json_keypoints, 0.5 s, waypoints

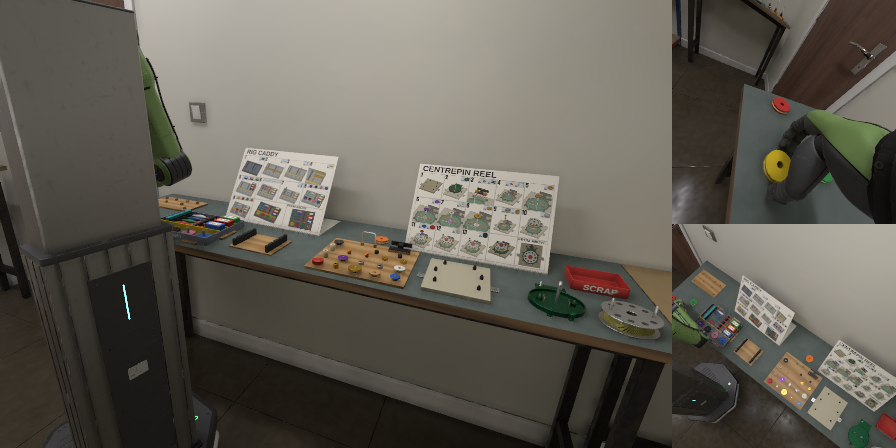R 408 -270 23, 0 0 -100, 96 -29 0, 59, tips 14 9 124, 24 83 125, 6 84 126, -10 40 66. Base. Camera -952 321 455, 53 -78 -32, -82 -57 3
{"arm": {"points": [408.2, -269.8, 142.6, 370.1, -258.2, 22.7, 445.7, -281.4, 22.5], "thumb": [14.5, 9.4, 124.4], "index": [23.9, 83.3, 125.4], "middle": [6.2, 83.7, 125.7], "ring": [-10.2, 40.0, 66.2]}, "base": [0.0, 0.0, 0.000]}

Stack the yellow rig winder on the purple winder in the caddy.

{"arm": {"points": [407.8, -270.0, 135.4, 370.1, -258.5, 15.4, 445.4, -281.5, 15.4], "thumb": [14.5, 9.2, 124.4], "index": [23.8, 83.5, 125.5], "middle": [6.1, 83.9, 125.7], "ring": [-10.2, 40.0, 65.9]}, "base": [-0.2, 0.0, 0.000]}
